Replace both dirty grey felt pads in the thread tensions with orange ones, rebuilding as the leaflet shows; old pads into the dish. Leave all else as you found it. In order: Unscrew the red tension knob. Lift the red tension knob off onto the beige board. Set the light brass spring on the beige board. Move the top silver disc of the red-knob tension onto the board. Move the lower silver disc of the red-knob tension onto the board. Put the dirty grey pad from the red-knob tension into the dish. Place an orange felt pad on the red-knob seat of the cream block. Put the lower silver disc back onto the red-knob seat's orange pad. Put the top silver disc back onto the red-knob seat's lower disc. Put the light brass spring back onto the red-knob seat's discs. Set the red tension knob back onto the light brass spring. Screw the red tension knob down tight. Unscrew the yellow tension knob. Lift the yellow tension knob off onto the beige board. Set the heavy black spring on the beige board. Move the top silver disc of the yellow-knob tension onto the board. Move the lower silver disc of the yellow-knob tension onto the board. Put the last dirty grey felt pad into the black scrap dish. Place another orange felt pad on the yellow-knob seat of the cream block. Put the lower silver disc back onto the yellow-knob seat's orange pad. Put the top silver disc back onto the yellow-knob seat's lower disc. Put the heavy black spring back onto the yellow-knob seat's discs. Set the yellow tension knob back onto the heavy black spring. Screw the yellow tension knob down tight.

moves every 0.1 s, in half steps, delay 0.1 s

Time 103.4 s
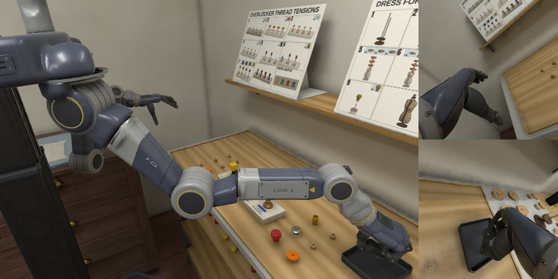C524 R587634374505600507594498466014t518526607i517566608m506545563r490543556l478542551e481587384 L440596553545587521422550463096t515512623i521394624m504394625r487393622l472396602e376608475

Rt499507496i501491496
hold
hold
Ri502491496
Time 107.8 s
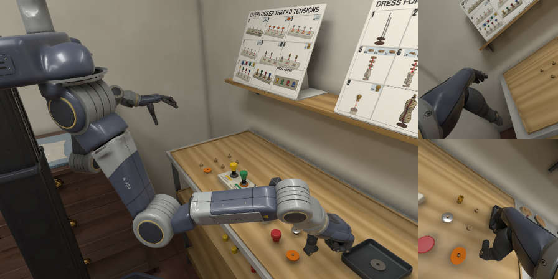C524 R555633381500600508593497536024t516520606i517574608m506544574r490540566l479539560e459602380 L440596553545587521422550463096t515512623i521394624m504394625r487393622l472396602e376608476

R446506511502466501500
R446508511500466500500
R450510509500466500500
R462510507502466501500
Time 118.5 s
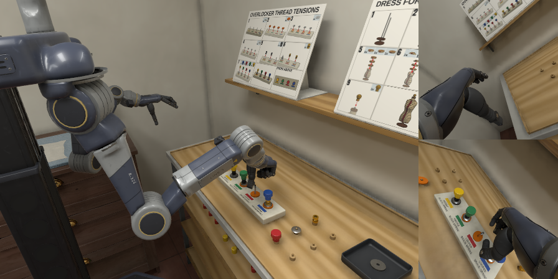C524 R526624444495600507557497582022t516521606i517573607m506544575r490541566l479539559e453606389 L440596553545587521422550463096t515512623i521394624m504394625r487393622l472396602e376608475

R540488426
R541496425
R540510426
R539524428
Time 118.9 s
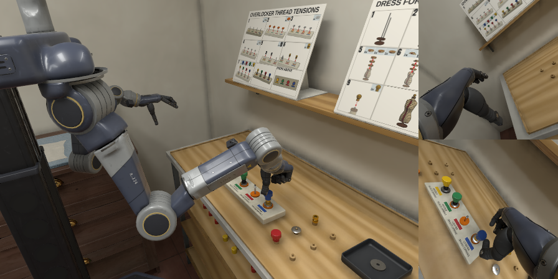C524 R536622426495600507557497582022t516521606i517573607m506544575r490541566l479539559e459603385 L440596553545587521422550463096t515512623i521394624m504394625r487393622l472396602e376608475

R537532429
R535536432
R531532442
R522524459
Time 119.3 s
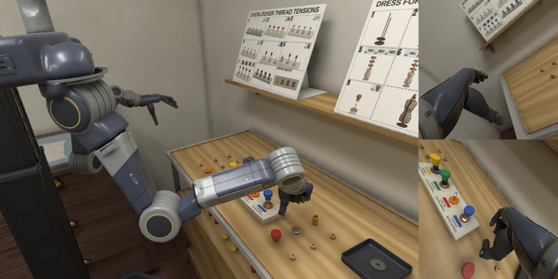C524 R544628413495600507557497582022t516521606i517573607m506544575r490541566l479539559e462601382 L440596553545587521422550463096t515512623i521394624m504394625r487393622l472396602e376608475

R511516475
R503510487
hold
hold
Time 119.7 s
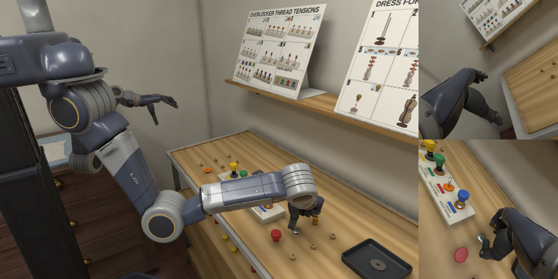C524 R547633406495600507557497582022t516521606i517573607m506544575r490541566l479539559e464600381 L440596553545587521422550463096t515512623i521394624m504394625r487393622l472396602e376608475

hold
R499500502
hold
R498500499t500502500i500499500
R498506499t500503499i500497499m500500499r500500499
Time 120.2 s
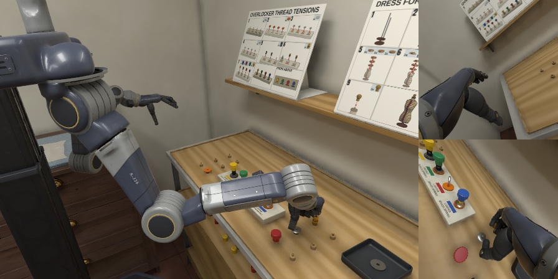C524 R547633406495600507557497582022t516521606i517573607m506544575r490541566l479539559e464600381 L440596553545587521422550463096t515512623i521394624m504394625r487393622l472396602e376608475

R497516500t500503500i500497500r500499500
R497526500t501504499i501496499r500500499l500500499
R498532499t500499501i500500501r500500501l500500501
R497528500t501503500i501496499m500500499r500500499l500500499
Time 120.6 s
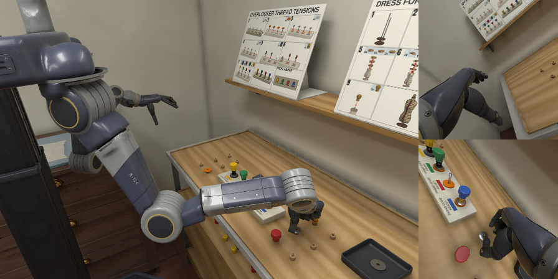C524 R547636406495600507557497582017t517525606i517570607m506544574r490540566l479539559e463600381 L440596553545587521422550463096t515512623i521394624m504394625r487393622l472396602e376608475

R499520502t500498501i500501501m500500501r500500501l500500501
R497512500t500499500
R498506499
R498502499
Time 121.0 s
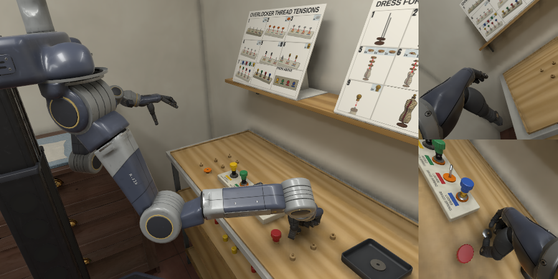C524 R547642406495600507557497582017t517525606i517569607m506544574r490540566l478539560e462601381 L440596553545587521422550463096t515512623i521394624m504394625r487393622l472396602e376608475

hold
hold
Rt500505500i500495500
hold
Ri500495500
